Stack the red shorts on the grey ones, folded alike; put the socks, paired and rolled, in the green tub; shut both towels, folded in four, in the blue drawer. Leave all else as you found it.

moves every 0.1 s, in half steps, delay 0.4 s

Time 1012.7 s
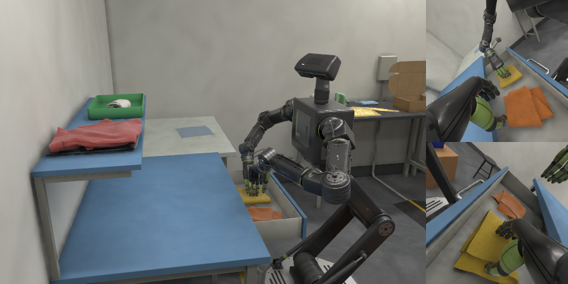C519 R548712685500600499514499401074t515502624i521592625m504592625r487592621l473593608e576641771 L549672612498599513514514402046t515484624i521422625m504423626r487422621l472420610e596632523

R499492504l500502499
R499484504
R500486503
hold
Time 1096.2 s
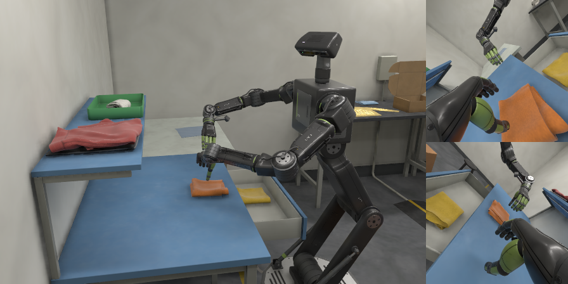C519 R492664708488597481513483402067t515506624i521588625m504588625r487588622l473589609e560608767 L490664634483593532510534406070t515496625i521410626m504410626r487410622l472408608e562626558

hold
hold
L515486469496500499500i500499500r500502500l499500500
L527474438491500499500t501492500i500504500m500502499r500503500l500502501
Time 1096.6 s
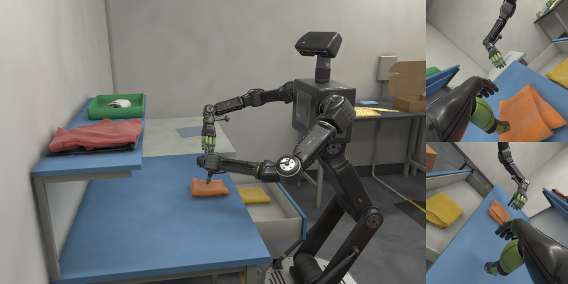C519 R492664708488597481513483402067t515506624i521588625m504588625r487588622l473589609e560608767 L490665631482588545507546412072t515497625i521410626m504409626r487409622l473409608e566631558

L534470426491500499500t500496500m500504500r500503500
R502496494t500499500i500501500m500501500r500501500 L537472428491500499500t501489500i499506500r500504500l500502500
R500498476 L538478431491500499500t500499500i500503500m500504500l500502500e532476449
R501500454501500498500t500498500i500502500m500502500r500502500l500503499 L538482434491502499500t500489499i500505500m500503500r500504500l500503500e531476453
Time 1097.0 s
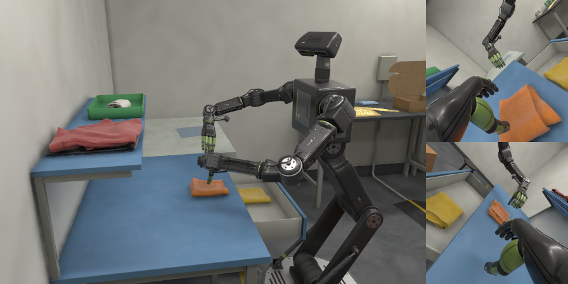C519 R492665709488597481513482402067t515506624i521588625m504588625r487588622l473589609e560608767 L492664627482589542508544411072t515497625i521409626m504409626r487410622l473410609e567630556

R501500444m500501500 L540486435491502499500t500501500i500502500m500504500e535480459
R501500444501498498500t500498500i500502500m500502500l500503499 L541490436492500497500t500490499i500505500m500503500r500503500l500502500e538480461
R501502444m500501500l500502499 L543494437492500497500t500504500i500501500m500503500
R501502444t500498500i500502500m500502500r500502500l500502499 L544498438491500499500t500501500i500500499m500501500r500502500l500502500
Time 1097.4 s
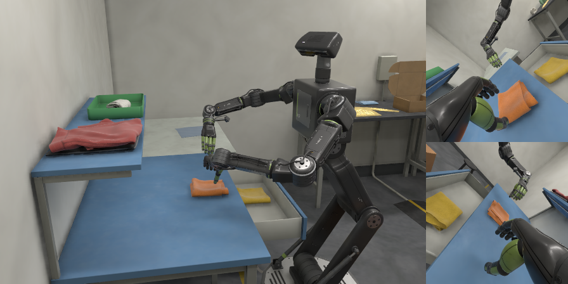C519 R492665705488597481513483402068t515505624i521588625m504589625r487589622l473589609e560608766 L499659611483592536508538408059t515489625i521415626m504414625r487414622l473413609e574626544

R500502446501500498500 L548500441491500499500t500505500i500499500m500502500
R501504447 L549500442494500498500t500501500i500501500m500502500r500502500
R501506447i500501500m500501500l499504499 L551500443494500498500
R501504447500500500500t500498500i500502500m500502500r500502499 L554502443492500497500t500499500i500501500m499500500r500502500l500501500
